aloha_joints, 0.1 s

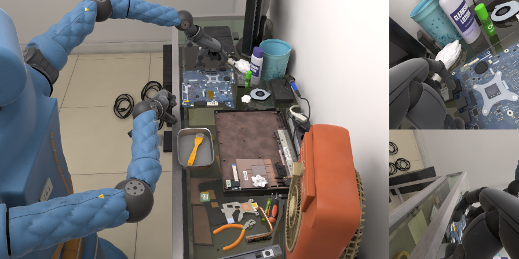R joints 85 -19 -93 74 37 -36 -1, 463 337 30, 57 31 -77, -24 95 20, 20, tips 17 21 108, 26 72 109, 6 44 75, -13 40 67. L joints -52 113 38 66 112 -33 -2, 615 614 23, 0 0 -100, -99 -14 0, 29, tips 17 -15 108, 27 -77 109, 6 -44 75, -13 -40 66. Torso joints 230. Camera 500 -556 823, 3 71 -70, 100 -5 0
[-0.911, 1.964, 0.669, 1.160, 1.961, -0.572, -0.039, 0.30, 0.017, -0.015, 0.108, 0.027, -0.077, 0.109, 0.006, -0.044, 0.075, -0.013, -0.040, 0.066, 1.486, -0.323, -1.618, 1.298, 0.647, -0.626, -0.013, 0.21, 0.017, 0.021, 0.108, 0.026, 0.072, 0.109, 0.006, 0.044, 0.075, -0.013, 0.040, 0.067, 0.230]

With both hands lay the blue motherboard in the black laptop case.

[-0.922, 1.963, 0.668, 1.161, 1.963, -0.560, -0.041, 0.29, 0.017, -0.015, 0.109, 0.027, -0.077, 0.109, 0.006, -0.044, 0.075, -0.013, -0.040, 0.066, 1.486, -0.323, -1.618, 1.298, 0.648, -0.626, -0.013, 0.21, 0.018, 0.021, 0.107, 0.027, 0.072, 0.109, 0.006, 0.044, 0.075, -0.013, 0.040, 0.067, 0.230]
